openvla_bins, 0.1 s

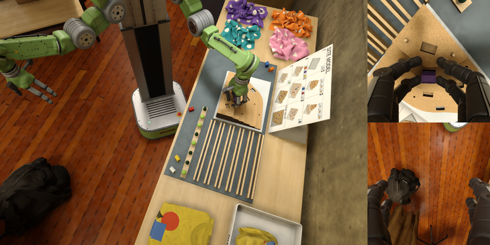R -637 -124 942, -1 43 90, 96 25 -10, 126, tips 18 -74 147, 18 74 147, -18 74 147, -18 -74 147. L 249 -108 1072, 0 51 86, -45 -77 45, 22, tips 18 20 147, 18 -19 146, -18 -19 146, -18 20 146. Base. Camera 1028, 1 -43 -90

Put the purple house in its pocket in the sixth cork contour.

128 128 128 128 128 128 255 128 128 128 128 128 128 128 128 128 128 128 128 127 128 129 128 128 128 45 128 128 128 128 128 128 128 128 128 128 128 128 128 128 128
